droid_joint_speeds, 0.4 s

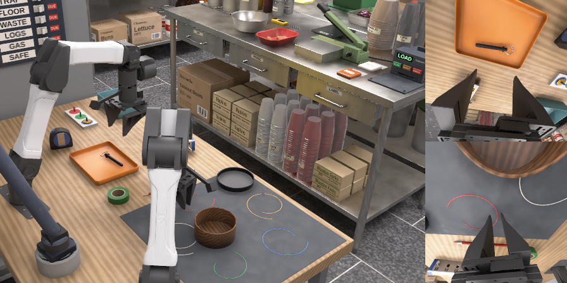R joints 42 30 88 59 86 -58, 363 -59 884, -1 9 -100, -98 -18 -1, 20. L joints 1 25 77 79 92 0, 397 297 969, -1 3 -100, 3 100 3, 75. Camera -391 -854 1715, 63 59 -50, 70 -72 3

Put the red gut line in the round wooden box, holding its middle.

[0.00, 0.04, 0.05, -0.08, 0.00, 0.00, 0.73, 0.00, 0.00, 0.00, 0.00, 0.00, 0.00, 0.00]
